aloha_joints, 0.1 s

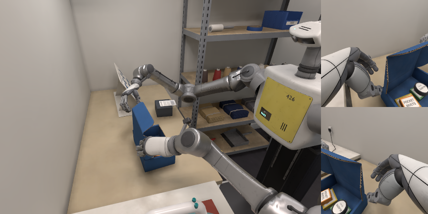R joints 41 42 5 85 81 -85 5, 719 -345 185, -8 58 -81, 92 36 16, 40, tips 14 23 134, 25 78 135, 6 79 135, -11 79 131. L joints 68 48 -70 112 38 -45 95, 683 -18 185, 4 -58 -81, -97 16 -16, 39, tips 14 -23 134, 25 -78 135, 7 -79 135, -11 -79 131. Torso joints 662. Base. Camera 774 510 700, -21 -83 -51, -97 24 0
[1.186, 0.844, -1.215, 1.958, 0.656, -0.777, 1.662, 0.38, 0.014, -0.023, 0.134, 0.025, -0.078, 0.135, 0.007, -0.079, 0.135, -0.011, -0.079, 0.131, 0.711, 0.742, 0.090, 1.477, 1.416, -1.484, 0.091, 0.38, 0.014, 0.023, 0.134, 0.025, 0.078, 0.135, 0.006, 0.079, 0.135, -0.011, 0.079, 0.131, 0.662, 0.000, 0.000, 0.000]

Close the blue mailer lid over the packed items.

[1.262, 0.849, -1.267, 1.902, 0.803, -0.714, 1.523, 0.38, 0.014, -0.023, 0.134, 0.025, -0.078, 0.135, 0.007, -0.079, 0.135, -0.011, -0.079, 0.131, 0.778, 0.748, 0.042, 1.398, 1.430, -1.527, 0.004, 0.38, 0.014, 0.023, 0.134, 0.025, 0.078, 0.135, 0.006, 0.080, 0.135, -0.011, 0.080, 0.131, 0.662, 0.000, 0.000, 0.000]
